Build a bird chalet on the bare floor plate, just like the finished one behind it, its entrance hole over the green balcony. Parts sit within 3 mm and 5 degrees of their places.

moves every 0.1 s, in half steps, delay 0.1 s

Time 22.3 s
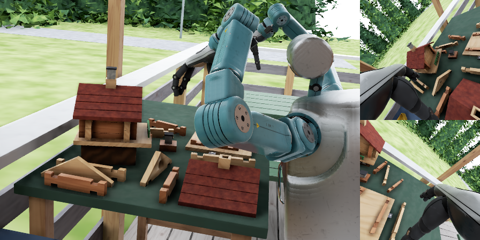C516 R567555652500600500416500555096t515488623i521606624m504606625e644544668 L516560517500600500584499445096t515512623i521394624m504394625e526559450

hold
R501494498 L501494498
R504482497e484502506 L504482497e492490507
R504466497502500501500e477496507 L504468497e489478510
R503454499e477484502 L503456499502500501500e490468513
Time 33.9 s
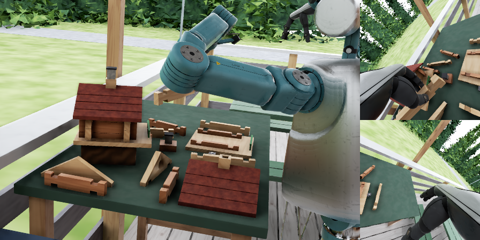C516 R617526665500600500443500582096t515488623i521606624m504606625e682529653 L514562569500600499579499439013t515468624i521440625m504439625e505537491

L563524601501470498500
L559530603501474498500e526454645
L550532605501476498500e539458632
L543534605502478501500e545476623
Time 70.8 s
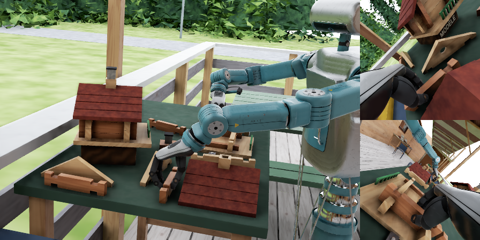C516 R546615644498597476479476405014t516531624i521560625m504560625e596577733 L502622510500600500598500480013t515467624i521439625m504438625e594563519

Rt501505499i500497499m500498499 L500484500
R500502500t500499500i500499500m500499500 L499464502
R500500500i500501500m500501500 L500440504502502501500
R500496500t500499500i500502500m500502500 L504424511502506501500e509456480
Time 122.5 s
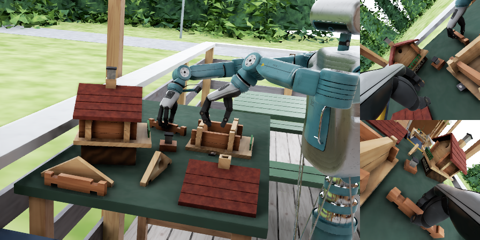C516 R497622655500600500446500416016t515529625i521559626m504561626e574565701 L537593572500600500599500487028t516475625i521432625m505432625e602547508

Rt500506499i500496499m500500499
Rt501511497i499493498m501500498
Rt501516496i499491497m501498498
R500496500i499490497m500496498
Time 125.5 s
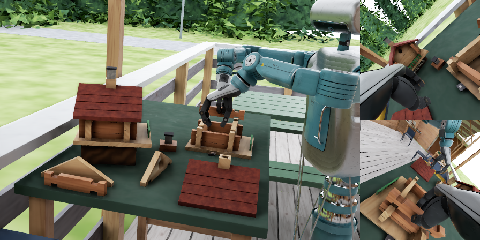C516 R550599643501600500477500403013t515531624i521559626m504560625e587553730 L537593572500600500599500487028t516475625i521432625m505432625e602547508

R502510501
R500510500499500502500
R500510500
R500512500
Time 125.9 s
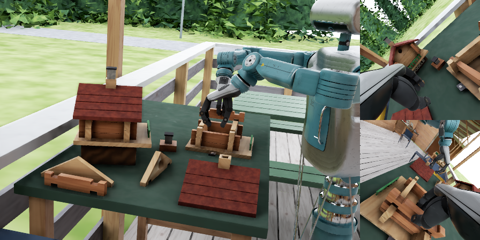C516 R550601643501600497475497403013t515531624i521559626m504560625e588555731 L537593572500600500599500487028t516475625i521432625m505432625e602547508

R500512500
R500510500
R500510500
R500510500
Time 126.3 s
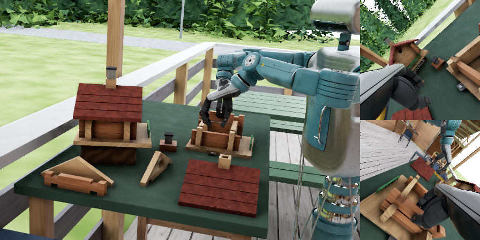C516 R550604643501600497475497403013t515531624i521559626m504560625e588556731 L537593572500600500599500487028t516475625i521432625m505432625e602547508

R500510500
hold
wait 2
R500504500t501507498i500495498m500498499
R500502500t499500500i500499500m500499500
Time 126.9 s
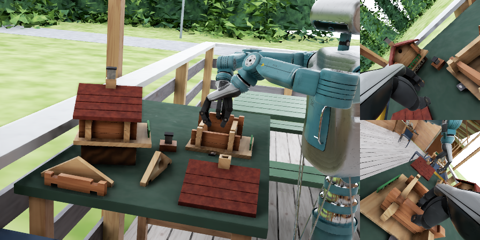C516 R550605643501600497475497403014t515530624i521559626m504560625e588557731 L537593572500600500599500487028t516475625i521432625m505432625e602547508

Rt500499500i500501500m500501500
R500498500t500499500i500502500m500502500
R500484500t500498500i500502500m500503500
R500464500t500501500i500499500m500500499
R501440503500502500500t500496500i500505500m500505500
R502424505500508500500t501491499i500513499m500510500e504458506
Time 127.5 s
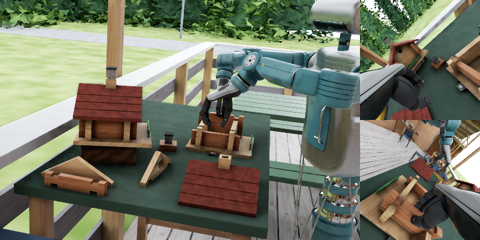C516 R550601643501600497475497403018t514528625i521561626m503562625e588555731 L537593572500600500599500487028t516475625i521432625m505432625e602547508

R506422516502520501500t501486500i500517499m500515501
R509430527503530499500t500483500i500519500m501516501
R513446533503534499500t500488500i500513500m501513500
R512462535502536501500t500494500
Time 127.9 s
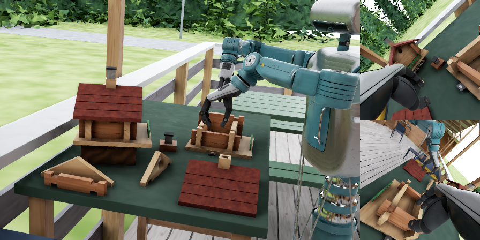C516 R551585646501600497462498407047t515515625i521578626m504577625e591547734 L537593572500600500599500487028t516475625i521432625m505432625e602547508

R512472535502532501500
R512476535503528499500
R511474532503522499500
R510474529503516499500
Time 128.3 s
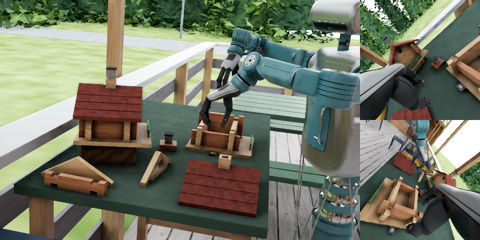C516 R554578654500600499441499419061t515509625i521585626m504584625e597543739 L537593572500600500599500487028t516475625i521432625m505432625e602547508

R509478522502510501500
R505486513
hold
R499498502
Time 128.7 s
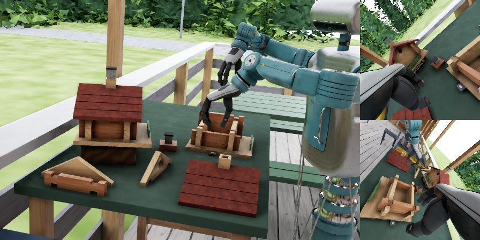C516 R556574659499600500434500425061t515509625i521585626m504584625e600541742 L537593572500600500599500487028t516475625i521432625m505432625e602547508

hold
hold
B500502498
B499507492
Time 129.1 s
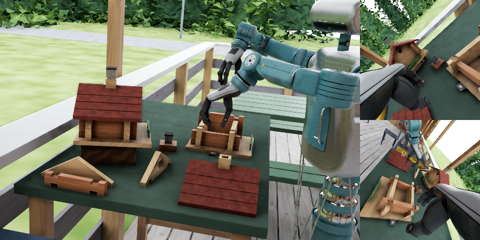C516 R556573659499600500434500424061t515509625i521585626m504584625e600541742 L537593572500600500599500487028t516475625i521432625m505432625e602547508

R501500498 B498515483
B497524474
B497531465
B497538457
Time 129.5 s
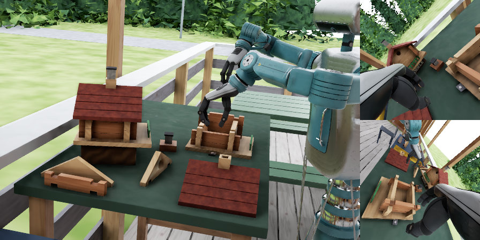C516 R560573658499600500430500429061t515509625i521585626m504584625e608541739 L535593573500600500598500481028t516475625i521432625m505432625e598547505

B496545450
B496550444
B496555439
B496560434
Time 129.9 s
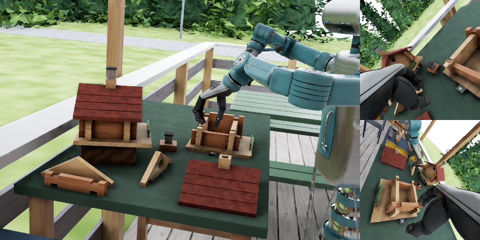C516 R569573655499600500419500441061t515509625i521585626m504584625e628541728 L531593575500600500594500465028t516475625i521432625m505432625e583547498

B496563429
B496566426
B496567425
B496568424
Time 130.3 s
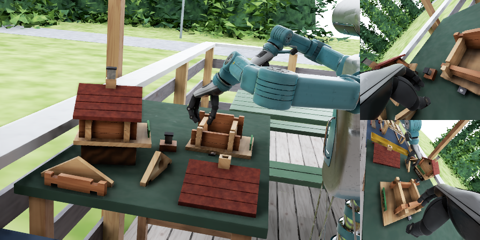C516 R581573648499600500408499461061t515509625i521585626m504584625e654541707 L526593579500600500583500445028t516475625i521432625m505432625e560547492

B496568424
B497567425
B497564428
B496561431
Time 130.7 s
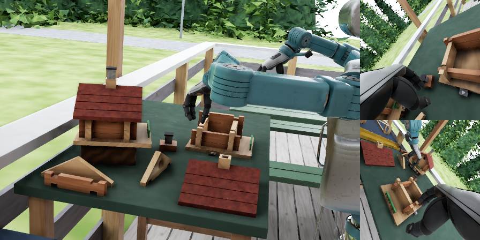C516 R591573638499600500401499483061t515509625i521585626m504584625e677541678 L521593583500600500568500427028t516475625i521432625m505432625e534547492

B496557436
B496552441
B496547447
B496541454
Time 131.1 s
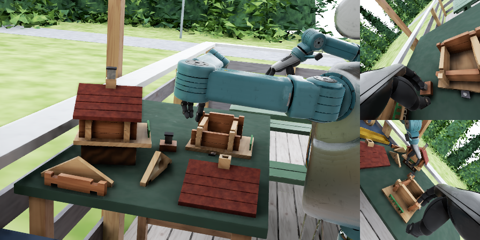C516 R598573628500600501400500503061t515509625i521585626m504584625e690541649 L519593588500600500552500415028t516475625i521432625m505432625e512547496

B497534462
B497527470
B498520478
B499512486
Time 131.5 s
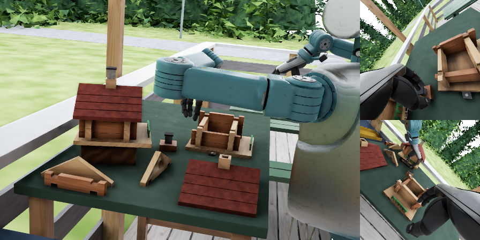C516 R601573622500600501401500514061t515509625i521585626m504584625e695541631 L518594591500600500543500409028t516475625i521432625m505432625e500547501

hold
hold
hold
hold
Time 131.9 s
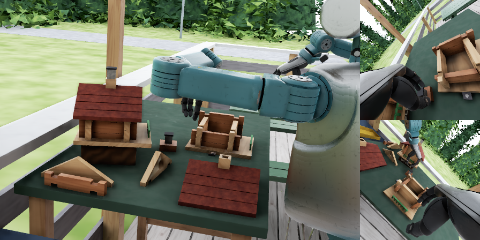C516 R602573622500600500401500516061t515509625i521585626m504584625e696541627 L518593592500600500541500409028t516475625i521432625m505432625e497547502

hold
hold
L500498500
L498482499
L497462496500498500500
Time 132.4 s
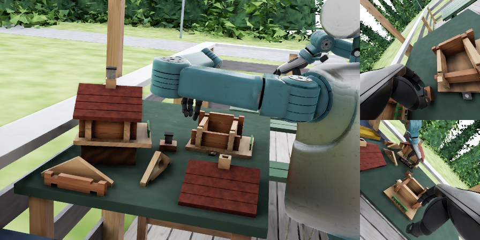C516 R601573621500600500401500516061t515509625i521585626m504584625e696541627 L518593592500600500541500409028t516475625i521432625m505432625e498547502

L490438489501490498500
L481422480502482496500
L466422464502470496500
L454432452503460495500
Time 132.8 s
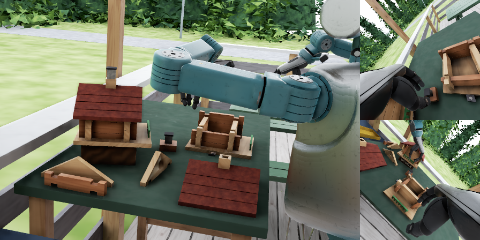C516 R601573621500600500401500516061t515509625i521585626m504584625e696541627 L515581590501600501547500412028t516475625i521432625m505432625e498543500

L451450446504456495500e498478457
L449468445504456495500e499482455
L449482445504454495500
L449490445504454495500
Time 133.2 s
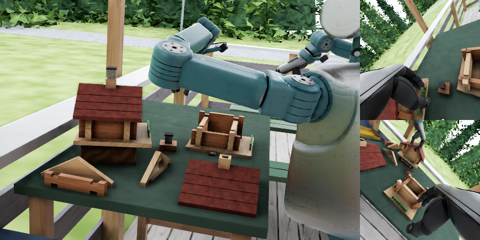C516 R601573621500600500401500516061t515509625i521585626m504584625e696541627 L505570579504600505572501431028t516475625i521432625m505432625e497538491

L449496445504456495500
L451500446506456496500
L451504446505454498500
L451508446505454498500
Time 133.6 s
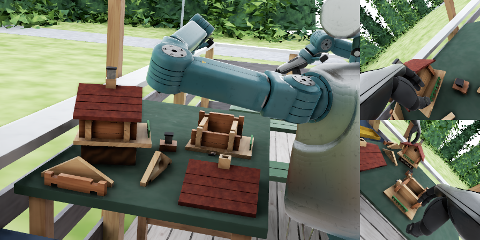C516 R601573621500600500401500516061t515509625i521585626m504584625e696541627 L494568567505599511591500460028t516475625i521432625m505432625e497539482

L451512446505456498500
L451516446507456499500
L452518446506454501500
L452520446506454501500
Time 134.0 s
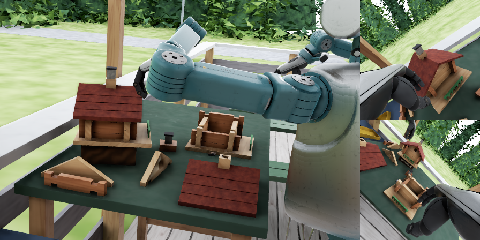C516 R601573621500600500401500516061t515509625i521585626m504584625e696541627 L483571555501598518600500493028t516475625i521432625m505432625e498542474

L451522446506456501500
L451526446506456501500e505504471
L452528446505454503500e506506478
L452528446505454503500e505512480
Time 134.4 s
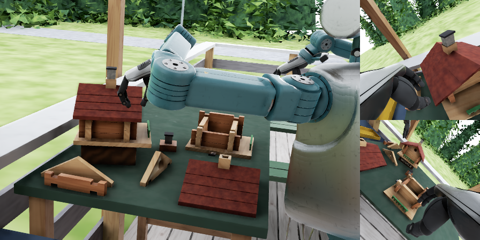C516 R601573621500600500401500516061t515509625i521585626m504584625e696541627 L472576543494597522596500527028t516475625i521432625m505432625e499545468

L452532446505456503500
L451534446505456504500
L452538446505454504500
L452540448506454505500
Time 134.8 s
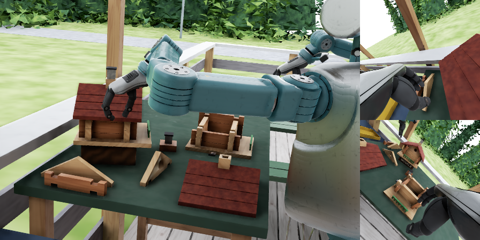C516 R601573621500600501401500516061t515509625i521585626m504584625e696541627 L461582531484596522582500558028t516475625i521432625m505432625e500547464

L452544448504456506500
L452548446504456506500
L453554449504456506500
L455558450504456506500
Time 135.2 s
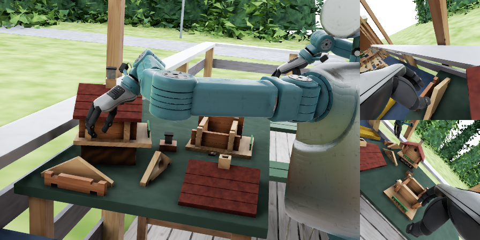C516 R601573621500600501401500516061t515509625i521585626m504584625e696541627 L450592519474595519557500582028t516475625i521432625m505432625e500550462

L459562456502460505500
L464566463502468505500
L476562475500478504500
L489552486501488503500e497506512
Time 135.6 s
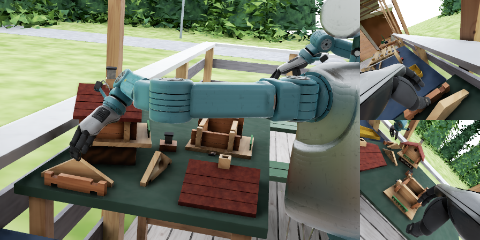C516 R601573621500600501401500516061t515509625i521585626m504584625e696541627 L441605509465593511531500595028t516475625i521432625m505432625e499553465

L496536494
L500520500
L500512500
hold
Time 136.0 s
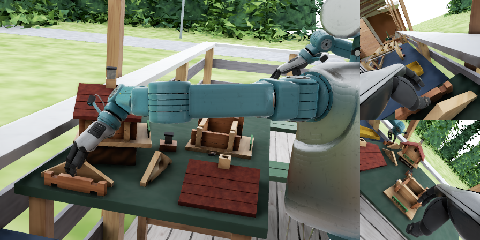C516 R601573621500600501401500516061t515509625i521585626m504584625e696541627 L440614507464593510526500597028t516475625i521432625m505432625e499555466

hold
hold
L502512501
L500524500
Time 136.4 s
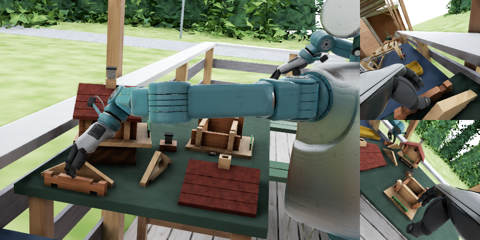C516 R601573621500600501401500516061t515509625i521585626m504584625e696541627 L439615507464593510526500597028t516475625i521432625m505432625e499555466

L500532500
L500532500
L500524500
L500514500
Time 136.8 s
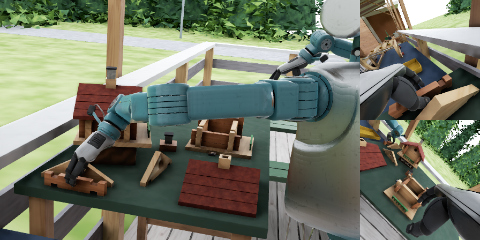C516 R601573621500600501401500516061t515509625i521585626m504584625e696541627 L439621507464593510526500597028t516475625i521432625m505432625e499557468

hold
L500502500
Lt500496500i500502500m500503500
Lt500493500i500505500m500505500
